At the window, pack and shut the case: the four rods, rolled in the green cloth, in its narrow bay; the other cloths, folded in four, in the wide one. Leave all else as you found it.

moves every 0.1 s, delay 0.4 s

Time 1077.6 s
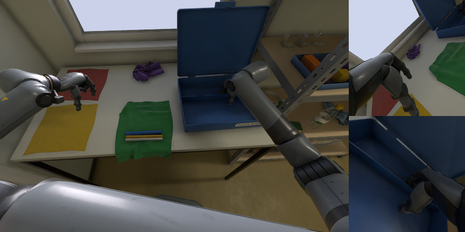C557 R566642367502599483490517598058t517509623i527584625m506584625r487540567e594601267 L418615352512598517464520409054t509528614i524450622m506464573r488467567e378570236 E510556

R500501503
R500501503i500501500m500501501
R500501504
R500500504m500499500
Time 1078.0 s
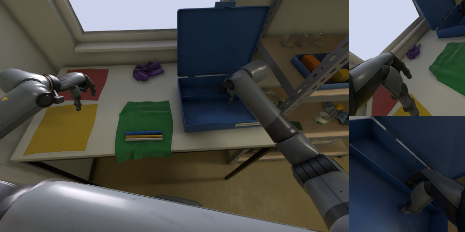C557 R566642369502599483490517598057t517509623i527583625m506584624r487540567e593600268 L418615352512598517464520409054t509528614i524450622m506464573r488467567e377570236 E510556

R500500503
R500501502
R500501502
R500501502
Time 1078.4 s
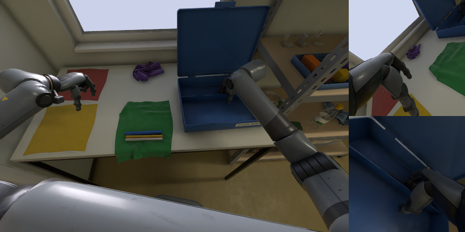C557 R566643370502598483490518598058t517509623i527584625m506585625r487540567e592600269 L418615352512598517464520409054t509528614i524450622m506464573r488467567e377570236 E510556

R499501501
R499501500
R500501499
hold
